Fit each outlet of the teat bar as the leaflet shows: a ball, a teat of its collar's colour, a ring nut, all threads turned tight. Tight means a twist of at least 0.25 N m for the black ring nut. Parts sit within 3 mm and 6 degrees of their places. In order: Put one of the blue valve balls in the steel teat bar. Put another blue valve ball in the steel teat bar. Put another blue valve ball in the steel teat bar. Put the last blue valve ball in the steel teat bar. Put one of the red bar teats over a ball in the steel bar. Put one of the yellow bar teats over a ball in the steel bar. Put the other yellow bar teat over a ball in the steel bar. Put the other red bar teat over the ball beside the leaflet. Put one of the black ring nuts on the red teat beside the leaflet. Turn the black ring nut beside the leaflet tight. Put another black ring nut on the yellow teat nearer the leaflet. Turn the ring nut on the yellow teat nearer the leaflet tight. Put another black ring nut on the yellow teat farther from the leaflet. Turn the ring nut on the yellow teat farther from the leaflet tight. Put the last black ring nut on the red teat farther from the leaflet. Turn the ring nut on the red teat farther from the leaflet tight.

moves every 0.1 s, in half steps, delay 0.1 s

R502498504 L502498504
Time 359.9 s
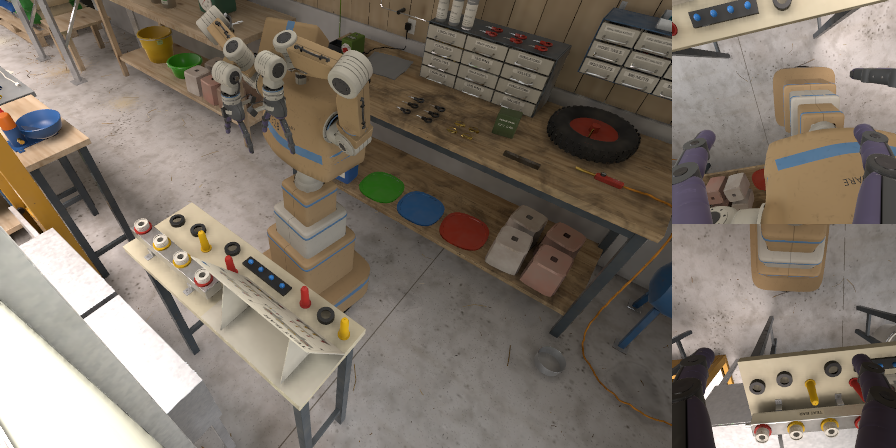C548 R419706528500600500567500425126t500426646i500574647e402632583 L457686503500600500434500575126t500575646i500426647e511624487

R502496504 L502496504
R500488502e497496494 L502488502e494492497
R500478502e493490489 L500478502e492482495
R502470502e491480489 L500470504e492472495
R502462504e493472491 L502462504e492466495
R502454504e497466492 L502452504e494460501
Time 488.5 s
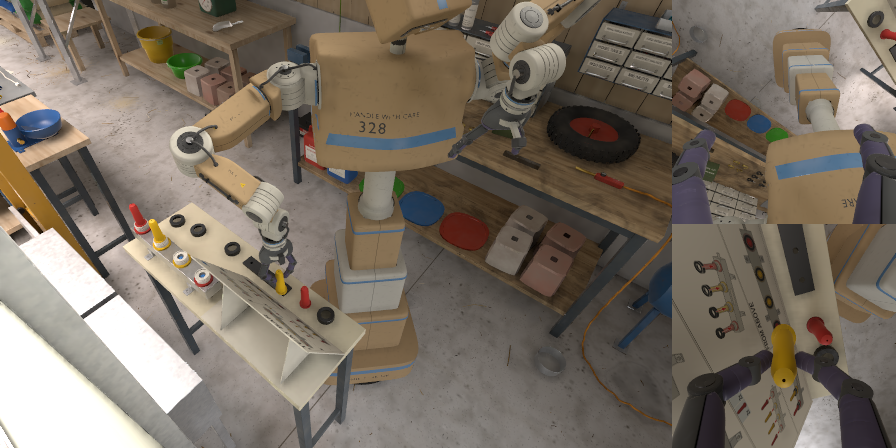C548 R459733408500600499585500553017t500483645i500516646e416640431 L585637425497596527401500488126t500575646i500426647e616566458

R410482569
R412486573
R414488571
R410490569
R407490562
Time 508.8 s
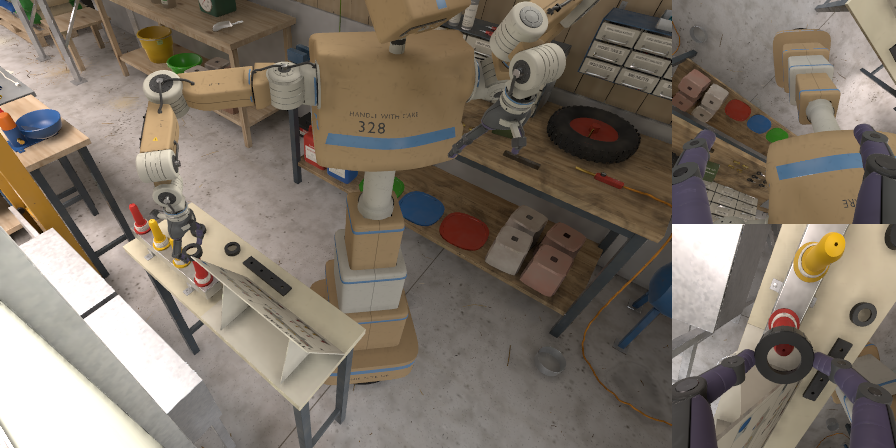C548 R401725421500600500531500595049t500466646i500533646e397630468 L585637425497596527401500488126t500575646i500426647e616566458

hold
hold
R504496502
hold
R504496502
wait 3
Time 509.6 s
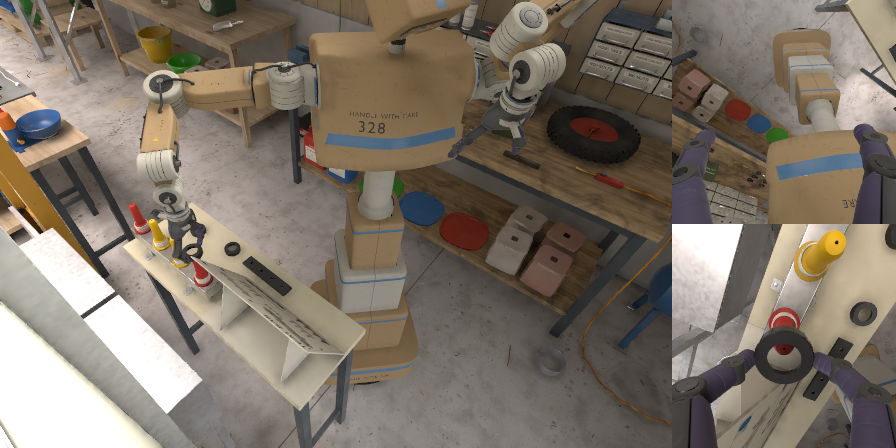C548 R401725420500600500531500595049t500466646i500533646e397630468 L585637425497596527401500488126t500575646i500426647e616566458

R504508502
R506524503
R506546503
R504564502
R502570502
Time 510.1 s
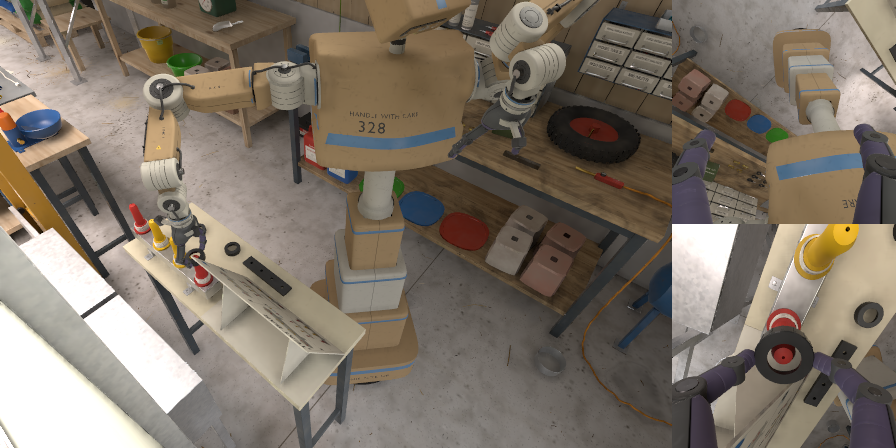C548 R402733420500600500531500595049t500466646i500533646e398631465 L585637425497596527401500488126t500575646i500426647e616566458

R502562502
R502550502
R502536502e507510471
R504524504e508506481
R502512500498496500500
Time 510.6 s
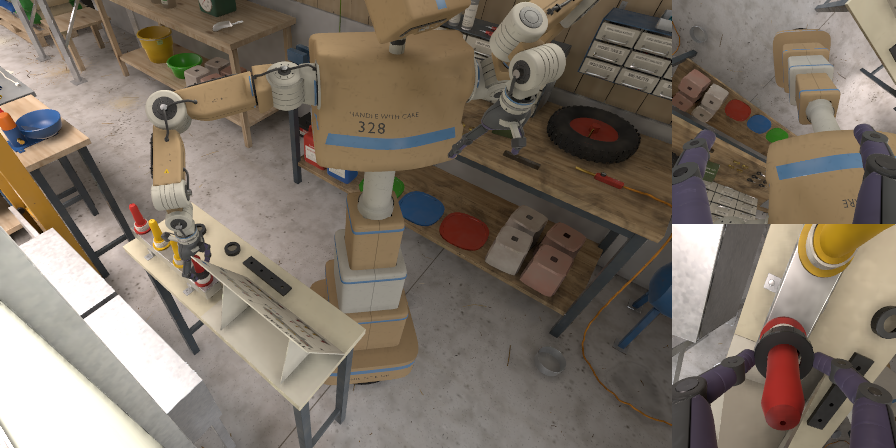C548 R401748420500600500531500595049t500466646i500533646e400636456 L585637425497596527401500488126t500575646i500426647e617566458

R502506504500466500500
R502498502500434500500
R502496502498418500500
R502496502498418500500
R502496504500418500500
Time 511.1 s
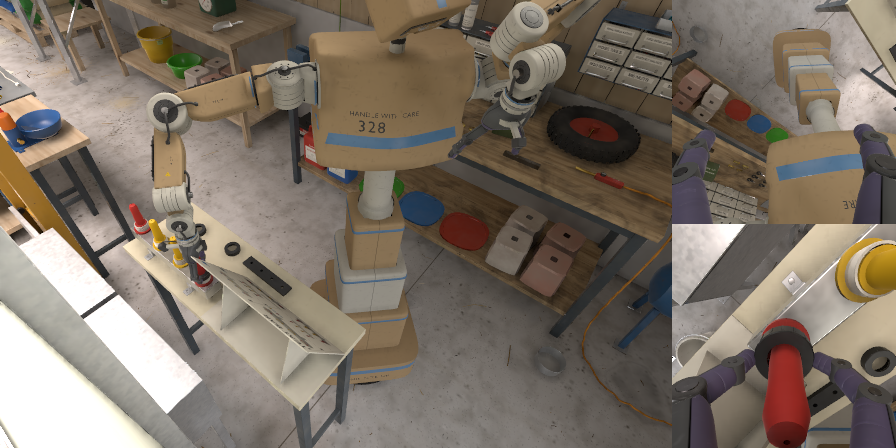C548 R401750420501600500476500597049t500466646i500533646e401636456 L585637425497596527401500488126t500575646i500426647e617566458

R504496502500422500500
R502500502500452500500
R502502502500482500500
hold
hold
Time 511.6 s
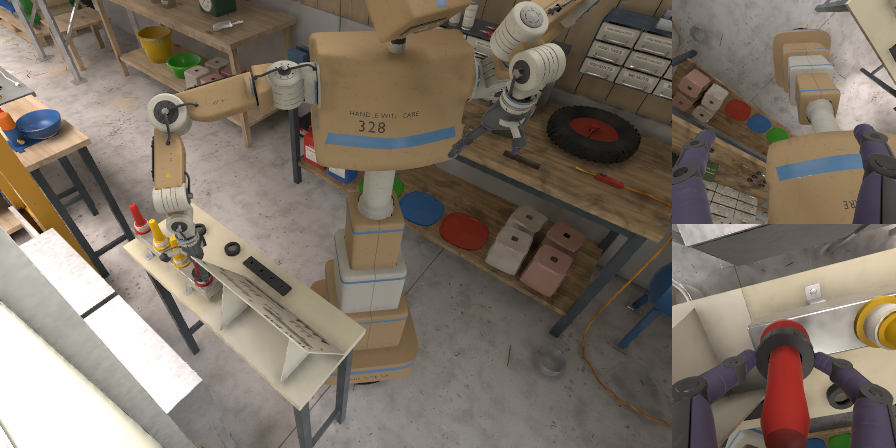C548 R401750420501600500442500582049t500468645i500534646e401637455 L585637425497596527401500488126t500575646i500426647e617566458

R502498502500544502500i500478495
R502498502500588502500
R502496502500604500500
R502498502500608500500
R502498502502608500500
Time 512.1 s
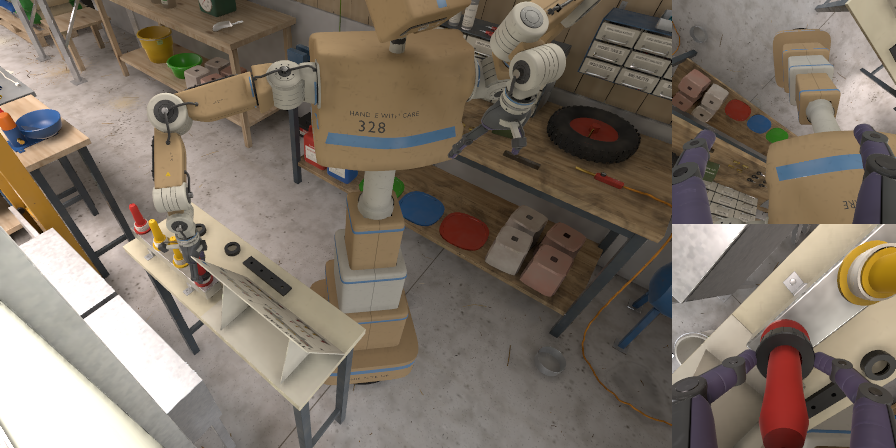C548 R401750420501600499499501600049t500468645i500534647e401637456 L585637424497596527401500488126t500575646i500426647e617566458

R502496504502606500500e501500492
R502496504500604500500
R502496504500604500500i500480495
R502498504502606500500
R502498504502600498500
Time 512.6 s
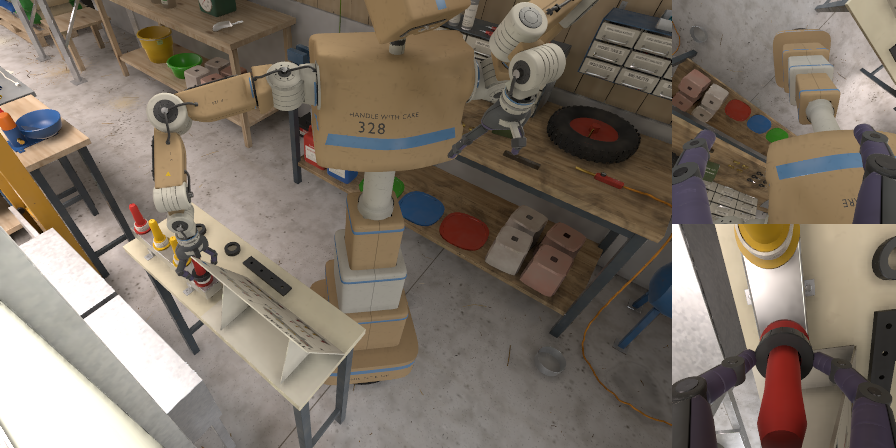C548 R401750420500600499582501557049t500467645i500533647e400637457 L585637424497596527401501488126t500575646i500426647e616566458

R504498504500562498500
R504496504500524500500
hold
hold
R504498502500498498500t500510499i500485497
R504498502500496498500t500503499i500495499
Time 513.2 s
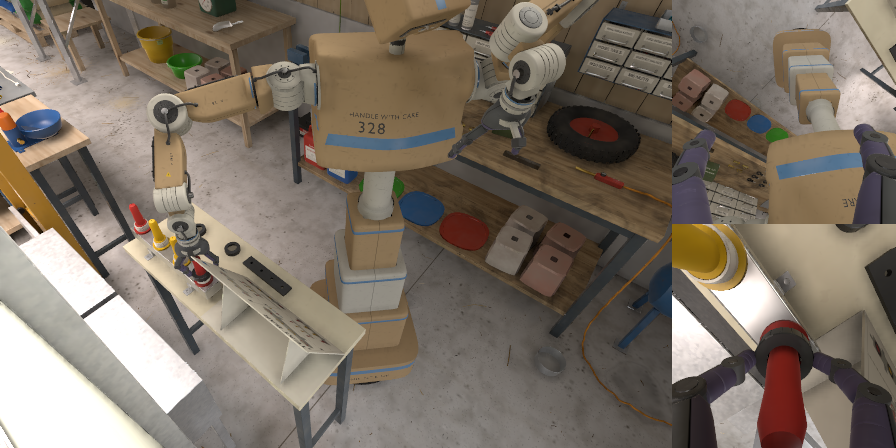C548 R401750420499600499598501521049t500467645i500533647e401637457 L585637424497596527401500488126t500575646i500426647e616566458

R502498504500492498500t500499500i500501500
R502498504500482500500t500497500i500503500
R502498502500448500500t500496500i500505500
R502496502500414500500
R502496502500398500500t500499500
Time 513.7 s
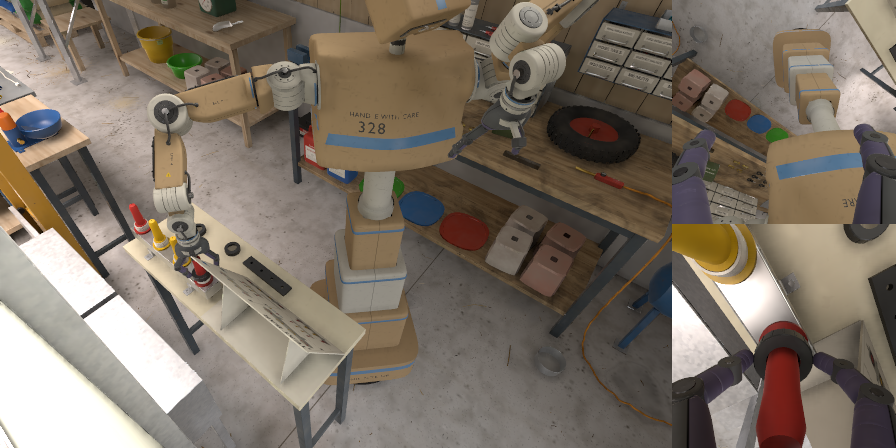C548 R401751421500600500592500540056t500463646i500536647e401638457 L585637425497596527401500488126t500575646i500426647e616566458

R502496502500392500500
R502496500500394500500e503496490
R502496502500394500500t500499501
R502496502500396500500
R502496502500394500500
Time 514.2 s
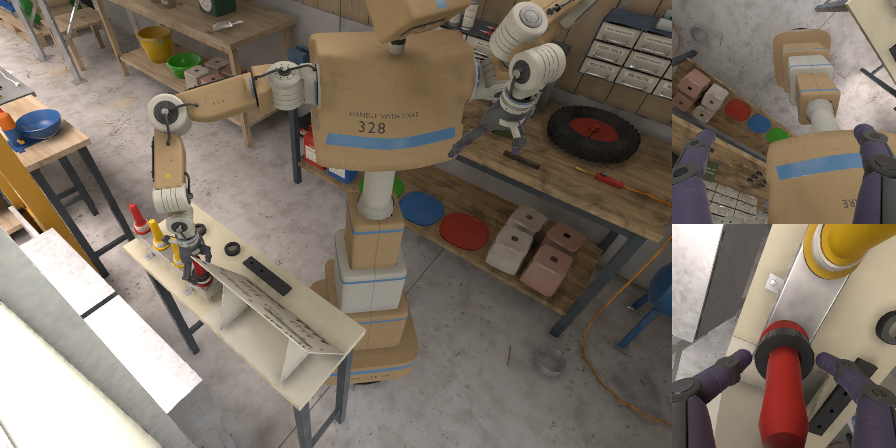C548 R401750420500600500519500598060t500461646i500538647e401637456 L585637425497596527401500488126t500575646i500426647e616566458

R502496502498394500500
R502496502498402500500
R502496504500436500500
R504496502500476500500
hold
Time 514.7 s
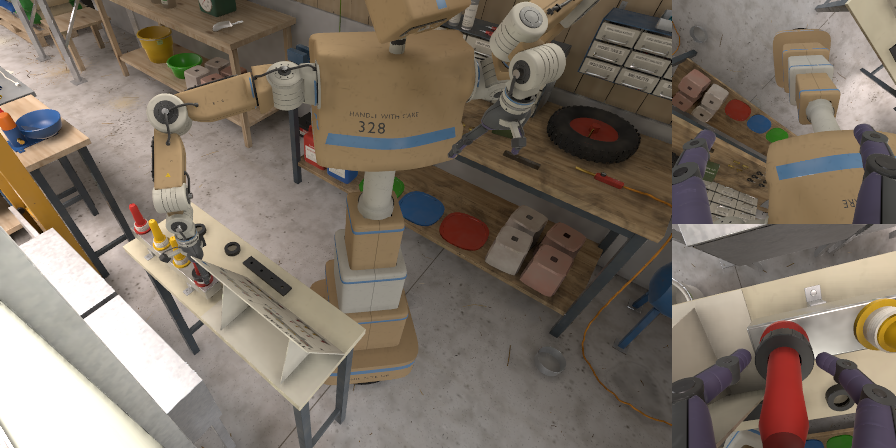C548 R401750421501600500439500579061t500461646i500538647e401637456 L585637425497596527401500488126t500575646i500426647e616566458

R502498502
hold
Rt500505500i500495500
hold
Rt500505500i500495500
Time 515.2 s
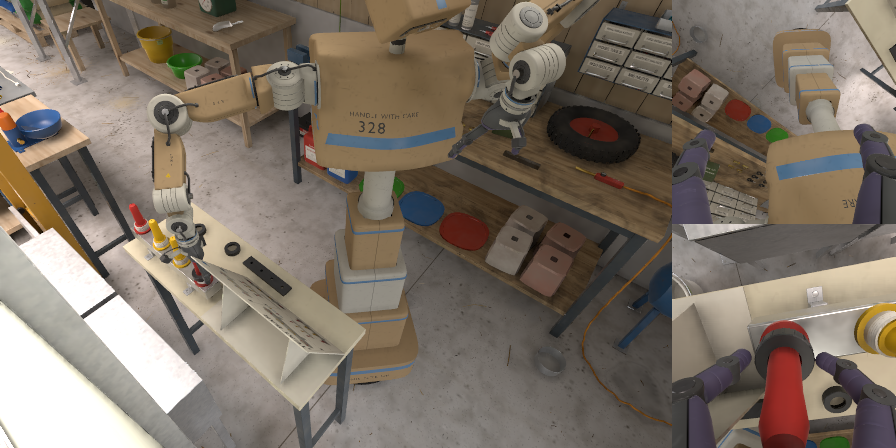C548 R401751420501600500438500578056t500463647i500536647e401637455 L585637425497596527401500488126t500575646i500426647e616566458

Rt500502499
R502496502500502500500t500510498i500485497
R502496502500508500500t500518495i500474492
R502496502500518500500t500520495i500471491
R502494502500550502500i500473492
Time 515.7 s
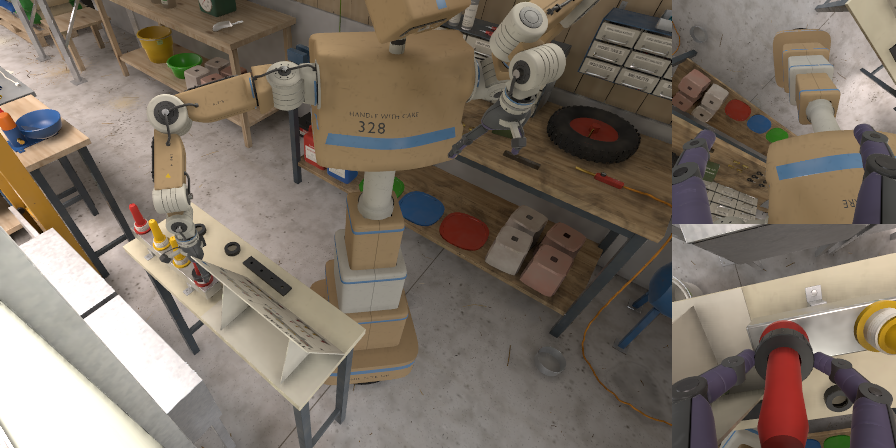C548 R401751421501600500443500582049t500467646i500533646e401637455 L585637424497596527401501488126t500575646i500426647e616566458

R502494502500586502500t500517496i500475494
R502494502500602500500t500515496i500477494
R502494502500604500500t500514497i500479495e501498494
R502496502500608500500t500513497i500480495
R502494502500608500500i500481495
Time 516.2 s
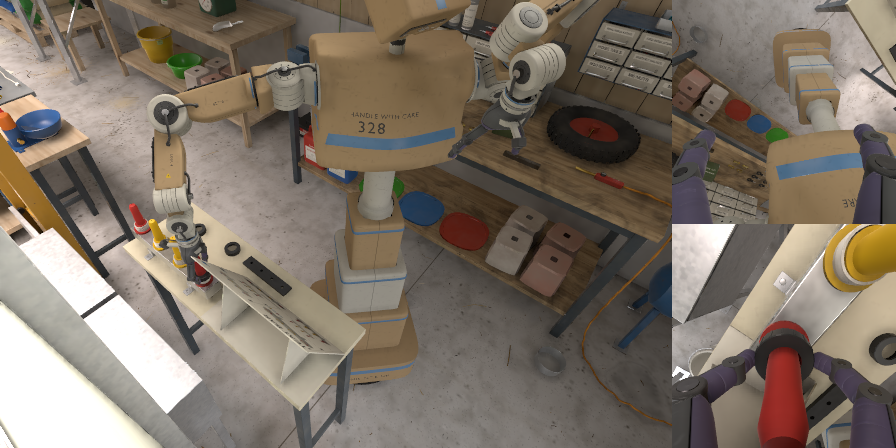C548 R401751420500600500528500596049t500467646i500533647e401637455 L585637424497596527401500488126t500575646i500426647e616566458

R502494502500606500500i500481496
R504496502500608500500t500512498i500482496
R504496502500606500500
R504494502500600500500
R502494502500564500500
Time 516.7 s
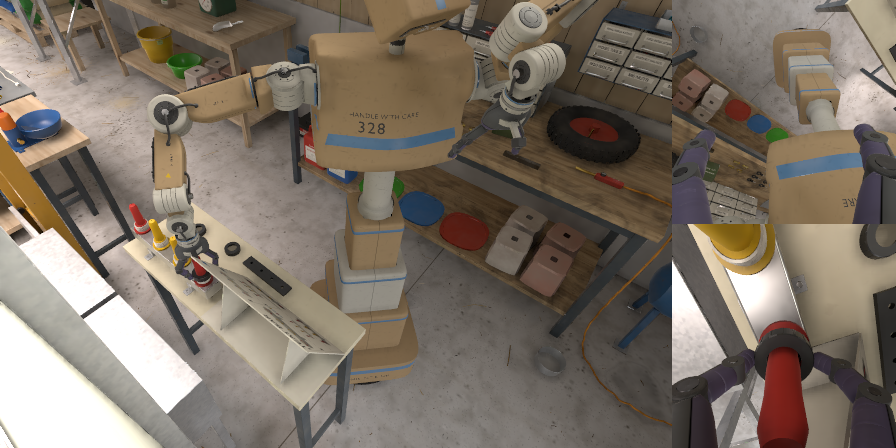C548 R401751420500600500595500531050t500466646i500533647e401638456 L585637424497596527401501488126t500575646i500426647e616566458

R502496502t500512497i500483496
Ri500484496
hold
Rt500508499i500488498
Rt500503500i500496500
Rt500499500i500501500
R504496502500494500500t500497500i500503500
R504496502500482500500t500495500i500505500
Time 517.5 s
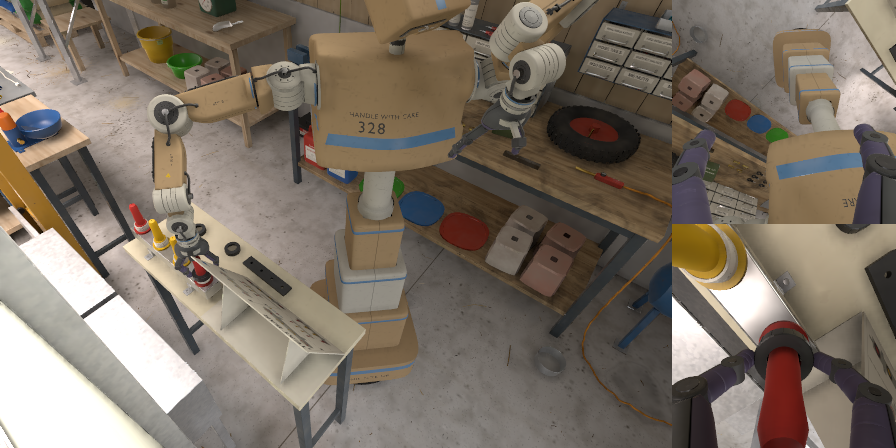C548 R401751420500600500597500522052t500465646i500534647e401638456 L585637425497596527401500488126t500575646i500426647e616566458

R502496502500448500500
R502496504500414500500t500498500
R502496504500400500500
R502496502500396500500e503496492
R502496502500392500500
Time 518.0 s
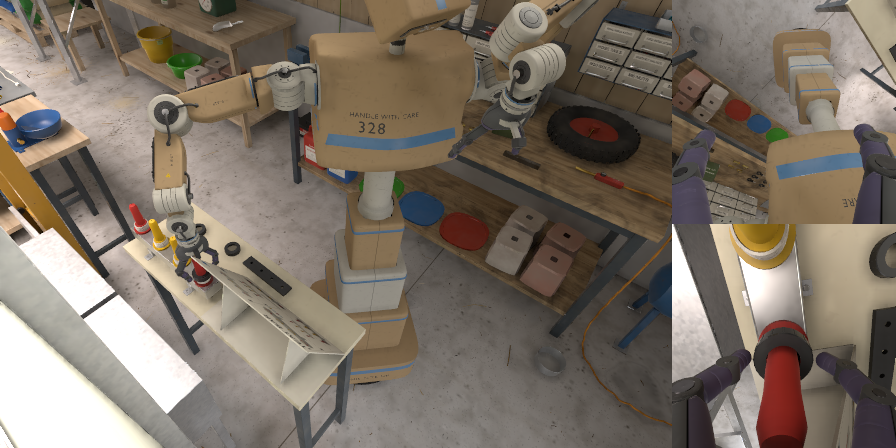C548 R401751420500600500571500570061t500461646i500539647e401638456 L585637424497596527401500488126t500575646i500426647e616566458

R502496502498394500500
R502498502498394500500
R502498502500392500500
R502496502500396502500
R502496502498402502500
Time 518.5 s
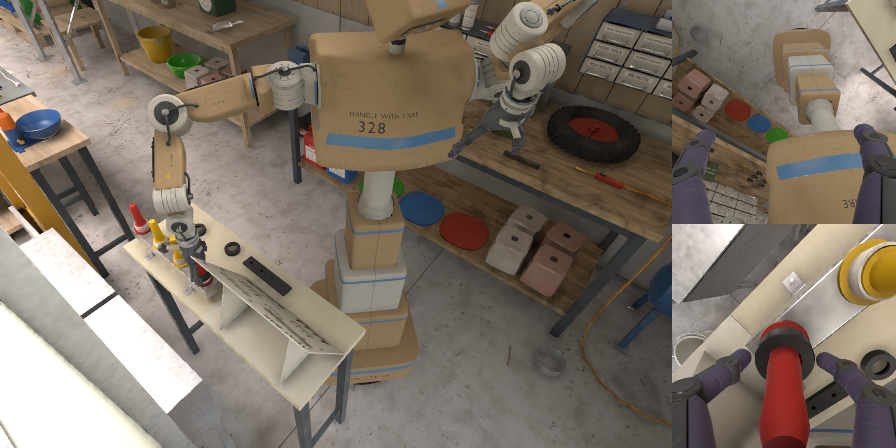C548 R401751420501600500470500596061t500461646i500539647e401637455 L585637425497596527401500488126t500575646i500426647e616566458

R502496502500438500500
hold
R502496502500496500500
hold
hold
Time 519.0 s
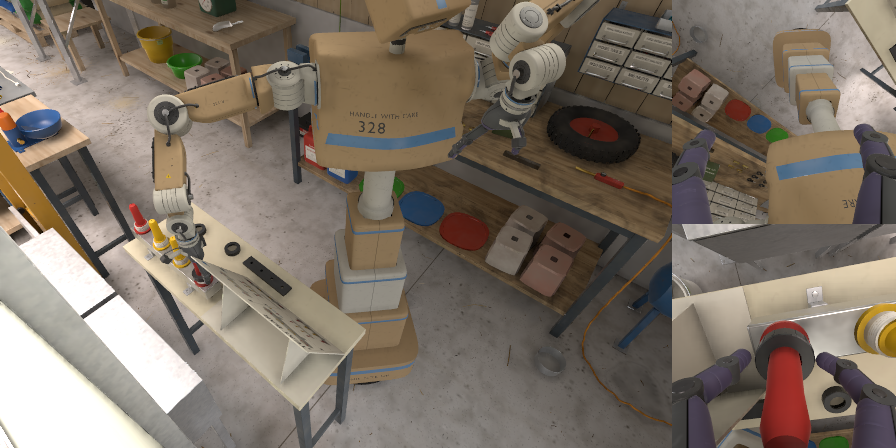C548 R401751420500600500437500578061t500461646i500539647e401637455 L585637424497596527401500488126t500575646i500426647e616566458

R502496504500502500500t500505500i500495500
hold
Rt500505500i500495500
R502496502500502500500t500501499i500498499
R502496502500508500500t500509498i500486497
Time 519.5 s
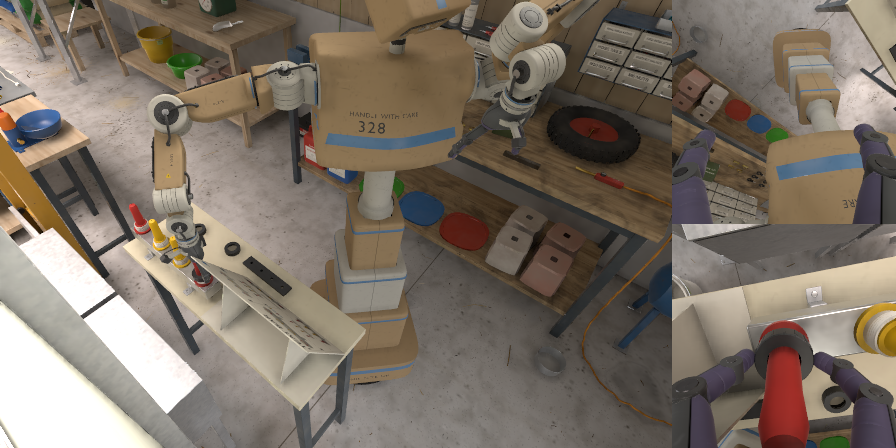C548 R401751421500600500438500579053t500465646i500535647e401637455 L585637425497596527401500488126t500575646i500426647e616566458

R502496502500518500500t500517496i500475493
R504496502498550500500t500522494i500469490e501496494
R504496502498586500500t500519495i500472492
R502496502500604500500i500474492
R502496502500606500500t500517496i500476493
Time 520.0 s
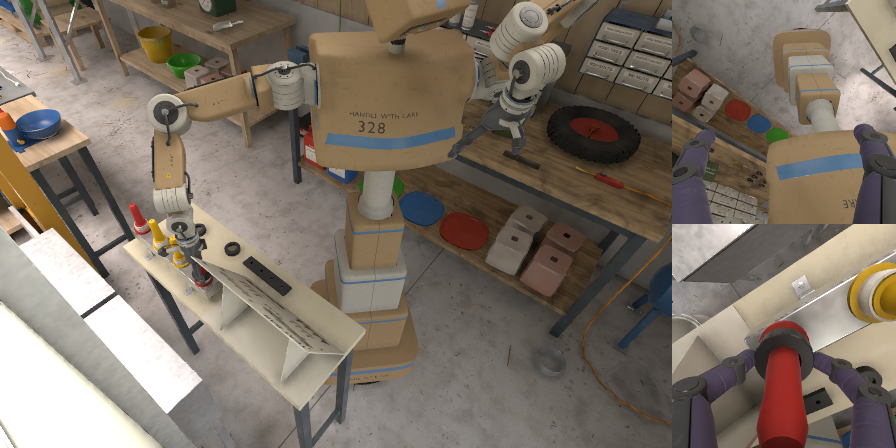C548 R401751421501600500489500599049t500467646i500533646e401637455 L585637425497596527401500488126t500575646i500426647e617566458

R504496502500606500500t500516496i500477494
R504496502500606500500t500515497i500478495
R502496502500608500500i500479495
R502496502500608500500t500514497i500480495
R504496502500606500500
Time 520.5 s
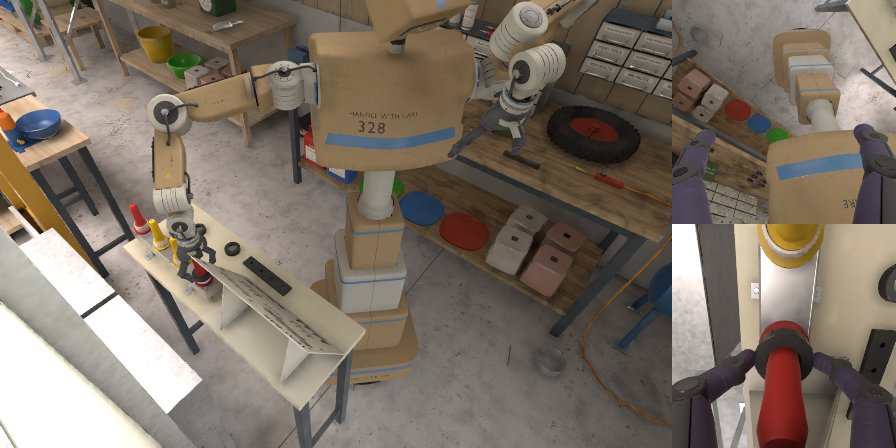C548 R401751420500600499570500571049t500467646i500533646e401637456 L585637425497596527401500488126t500575646i500426647e617566458

R504496502500598500500
R502496502500564500500i500481495
R502496502500524500500t500514497i500481496
hold
hold
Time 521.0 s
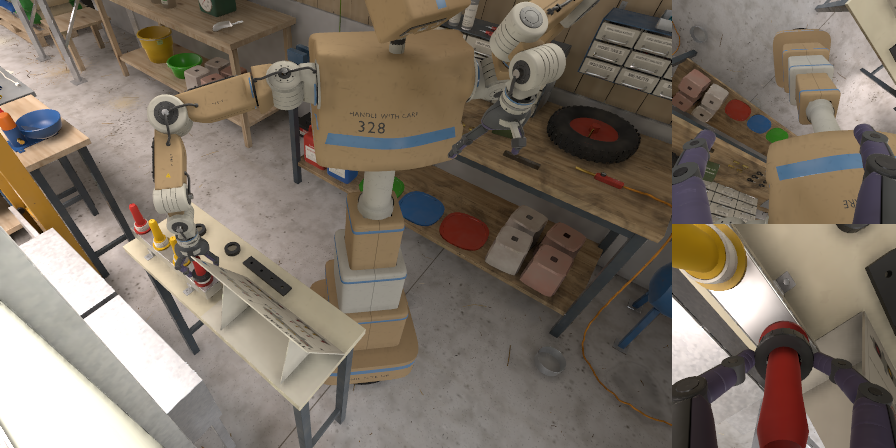C548 R401751420500600500598500522049t500467646i500533646e401638456 L585637424497596527401500488126t500575646i500426647e617566458

Rt500510498i500485497
R504496502500498500500t500503499i500495499
R504496502500492500500t500499500i500501500
R502496502500482500500t500497500i500503500
R502496502500450500500t500496500i500505500
R502496502500414500500
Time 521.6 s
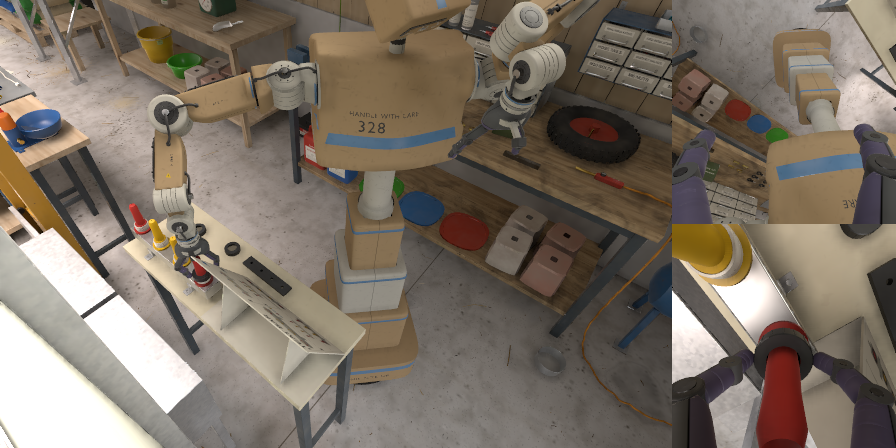C548 R401751420500600500592500539056t500463646i500536646e401638456 L585637425497596527401500488126t500575646i500426647e617566458

R502496502500396500500
R502498502500396500500e503496490
R502498502500392500500
R502496502498394500500
R502496504498394500500
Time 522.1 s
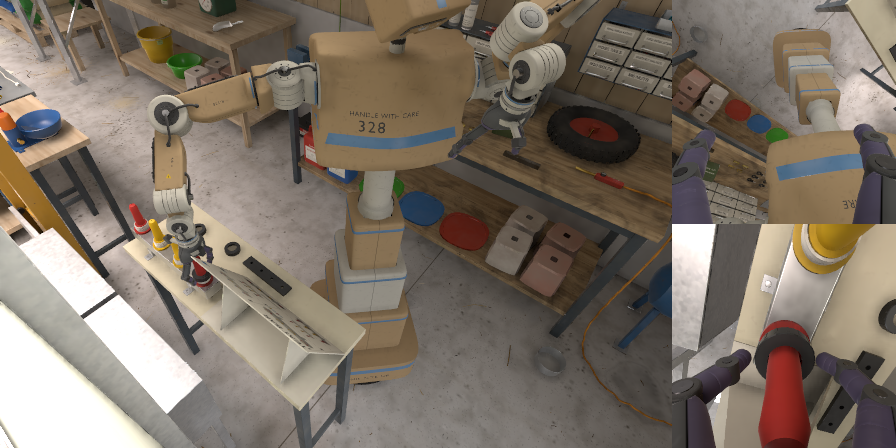C548 R401751420501600500528500596060t500461646i500538646e401637455 L585637424497596527401500488126t500575646i500426647e617566458

R502496502500396502500
R502496502500394502500
R502496502500402500500
R502496502500438500500
R502496502500476500500
